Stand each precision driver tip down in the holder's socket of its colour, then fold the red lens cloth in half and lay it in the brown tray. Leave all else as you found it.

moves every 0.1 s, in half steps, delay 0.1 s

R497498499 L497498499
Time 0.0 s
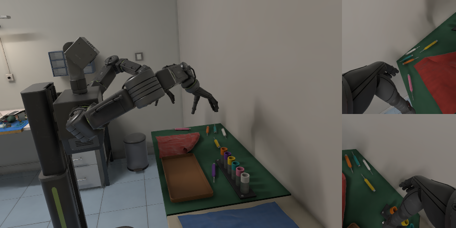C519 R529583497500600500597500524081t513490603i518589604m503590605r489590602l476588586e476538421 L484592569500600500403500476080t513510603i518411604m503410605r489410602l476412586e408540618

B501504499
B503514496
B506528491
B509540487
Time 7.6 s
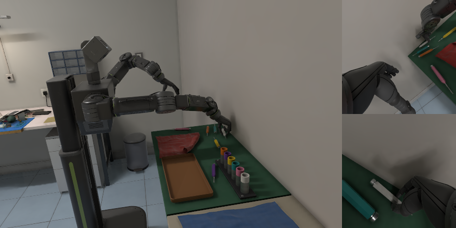C519 R565637554500600500600500493007t513526604i513553605m505537562r492534555l482533550e486574507 L492592608500600500401500486080t513510603i518411604m503410605r489410602l476412586e421540665

R497498497t500499500i500498500
Rt500503499i500497499m500500499
Rt501507498i501494498m500500497r500500498l501500498
hold
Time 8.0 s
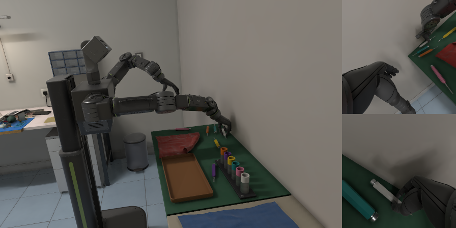C519 R565637554500600500600500493005t513526604i513551605m505537562r492534555l482533550e486574507 L492592608500600500401500486080t513510603i518411604m503410605r489410602l476412586e421540665

Rt501508498i501494498m500500497r500500497
R497498488m500500497l500500498
R498498475i501494498r500500498l500500498
R497498456m500500497r500500498
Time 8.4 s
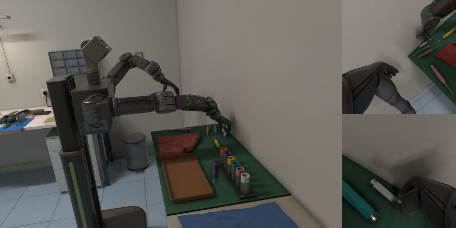C519 R565637553500600500600500493004t513527604i513551605m505537558r492534552l482533547e486573505 L492592608500600500401500486080t513510603i518411604m503410605r489410602l476412586e421540665

R497498441r500500498l500500498e503486449
R495498431e502482441
R495500426m500500498r500501498l500501498e499482440
R495500426
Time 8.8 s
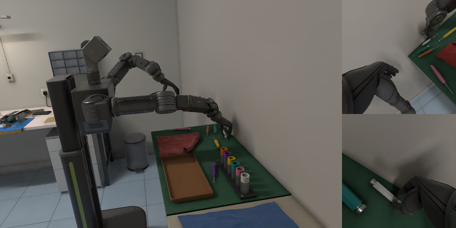C519 R565637544500600500600500493004t513527604i513551605m505537556r492534550l482533545e487570496 L492592608500600500401500486080t513510603i518411604m503410605r489410602l476412586e421540665

R497498425
R498498427
R498498427r500501499l500501499
R498498427
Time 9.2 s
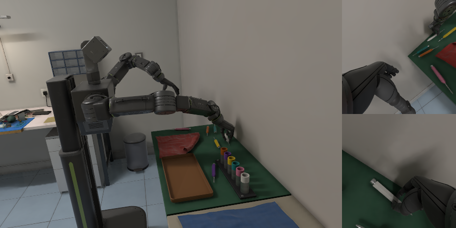C519 R565637533500600500600500493004t513528604i513551605m505537554r492534549l482534544e486569486 L492592608500600500401500486080t513510603i518411604m503410605r489410602l476412586e421540665

R495498426
R495498426e491494452
R497498425e490494454
R498498427
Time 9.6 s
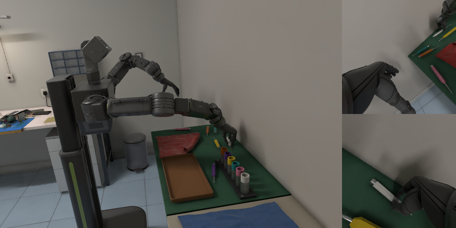C519 R565637521500600500600500493004t513528604i513551605m505537554r492535548l482535543e484567477 L492592608500600500401500486080t513510603i518411604m503410605r489410602l476412586e421540665

R498500427
R496500428
R498498427
R497498430
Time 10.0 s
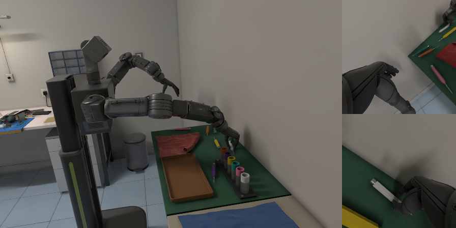C519 R565637509500600500600500493004t513528604i513551605m505537554r492535548l482535543e482567469 L492592608500600500401500486080t513510603i518411604m503410605r489410602l476412586e422540665

R496498437
R495498452
hold
R499498487
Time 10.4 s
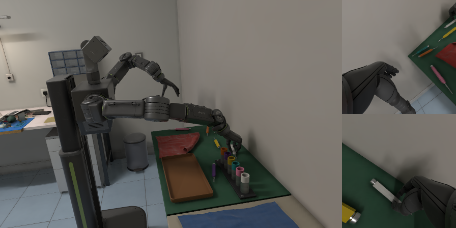C519 R564637500500600500600500493004t513528604i513551605m505537554r492535548l482535543e479568464 L492592608500600500401500486080t513510603i518411604m503410605r489410602l476412586e422540665

hold
hold
hold
hold
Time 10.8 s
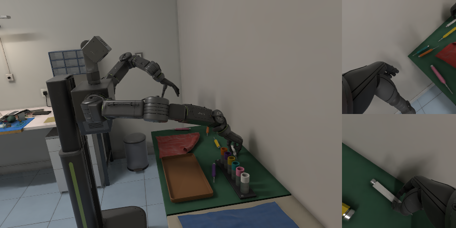C519 R565637499500600500600500493004t513528604i513551605m505537554r492535548l482535543e479568464 L492592608500600500401500486080t513510603i518411604m503410605r489410602l476412586e422540665

hold
hold
R496500502
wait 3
Rt500505499i501495499
R498498501t500502500i500498500
Rt500499500i500501500
Rt500499500
Rt500498500i500502500
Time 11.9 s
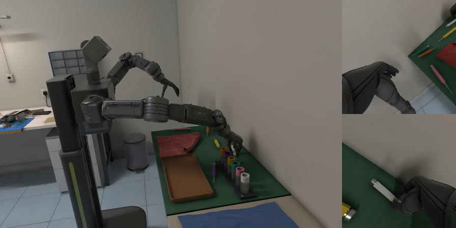C519 R564637499500600500600500493006t513526604i513553605m505537554r492535548l482535543e479568464 L492592608500600500401500486080t513510603i518411604m503410605r489410602l476412586e422540665

Rt500497500i500502500
Rt501493500i500506500m500500501r500500501l500500501
Rt500493500i499506500m500500502l500498502
Ri500505500m500498504r500499505l501498503
Ri500503500m500500505l500499502
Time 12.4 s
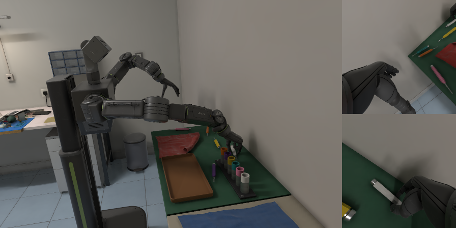C519 R564637499500600500600500493015t513520604i513558605m505537556r492535549l482534545e479568464 L492592608500600500401500486080t513510603i518411604m503410605r489410602l476412586e422540665

Rm500500505l500500502
R497498499m500501504
Rr500500502l500500501
Rl500500501
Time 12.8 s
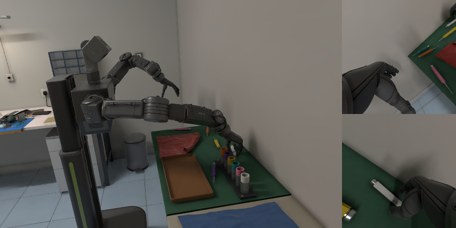C519 R564637499500600500600500493018t513518604i513561605m505537562r492534554l482533547e479568464 L492592608500600500401500486080t513510603i518411604m503410605r489410602l476412586e422540665

R497494499l500500501
R498482501r500500501l501500503e499490503
R497468503e499482503
R498464516e502480510
R500466530e508486520
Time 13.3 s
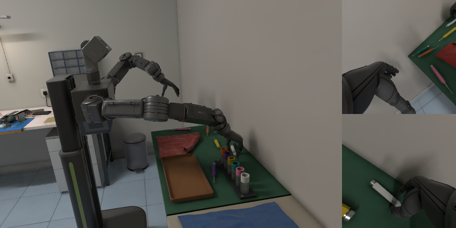C519 R565634499500600500600500493018t513518604i513561605m505537562r492534555l482533550e479565464 L492592608500600500401500486080t513510603i518411604m503410605r489410602l476412586e421540665

R502476547e514490533
R503488555
R504494557
R503498549
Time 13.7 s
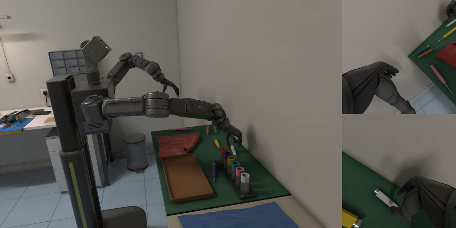C519 R565631506500600500600500493018t513518604i513561605m505537562r492534555l482533550e481564469 L492592608500600500401500486080t513510603i518411604m503410605r489410602l476412586e422540665

R501498534
hold
hold
hold
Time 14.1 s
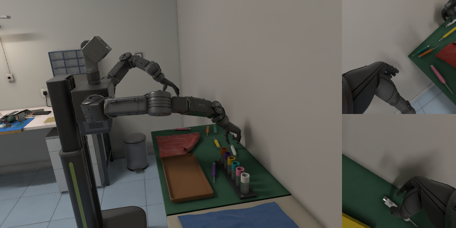C519 R566631512500600500600500493018t513518604i513561605m505537562r492534555l482533550e482564472 L492592608500600500401500486080t513510603i518411604m503410605r489410602l476412586e421540665

hold
Rt500499500i500502500
Rt500493501i499508501
Rt500483501i499518501
Rt500476500i500524499
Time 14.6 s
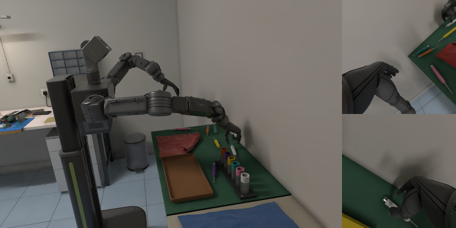C519 R566631512500600500600500493029t513512605i512569606m505537562r492534555l482533550e482564472 L492592608500600500401500486080t513510603i518411604m503410605r489410602l476412586e421540665

Rt500478498i501520497
hold
hold
Ri500503499
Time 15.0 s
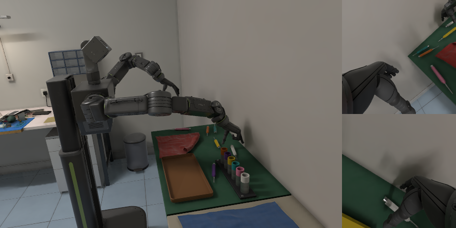C519 R566631512500600500600500493058t512491604i513586605m505537562r492534555l482533550e482564472 L492592608500600500401500486080t513510603i518411604m503410605r489410602l476412586e421540665

hold
R497504499t500505501i499494499
R497512499t500509499i499488493
R497522499t500512495
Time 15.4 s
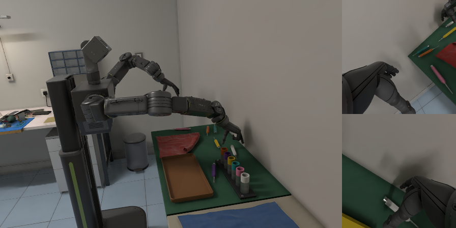C519 R566632512500600500600500493051t513495604i512579604m505537562r492534555l482533550e482565472 L492592608500600500401500486080t513510603i518411604m503410605r489410602l476412586e421540665

R498528501t500513488i500490487
R498534501t500511488i501490492
R498536501t501511491i502489495
R500532500t501511496i501492499
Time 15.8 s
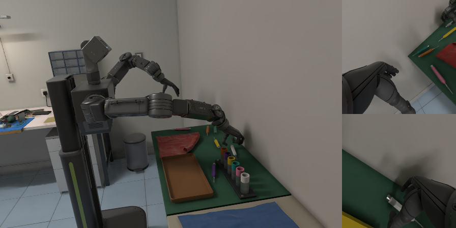C519 R566637512500600500600500493029t513510592i513566592m505537562r492534555l482533550e483568473 L492592608500600500401500486080t513510603i518411604m503410605r489410602l476412586e421540665

R499530498t500503499i500499499l500500499
R497522499t500501500i500498500l500499500
R497512499t500502500i500498500
hold
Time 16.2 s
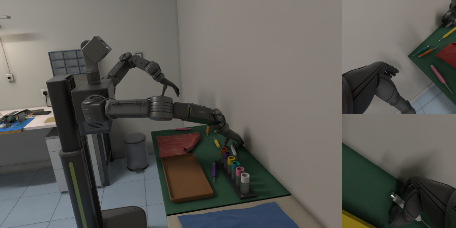C519 R566641512500600500600500493022t513515591i514562592m505537562r492534555l482532550e483570474 L492592608500600500401500486080t513510603i518411604m503410605r489410602l476412586e421540665

Ri500499500
Rt500502499i500497499l500501499
Rt500501500i500500499l500501500
Rt500502500i500497500
R497500499t501504500i501496501
Rt501504500
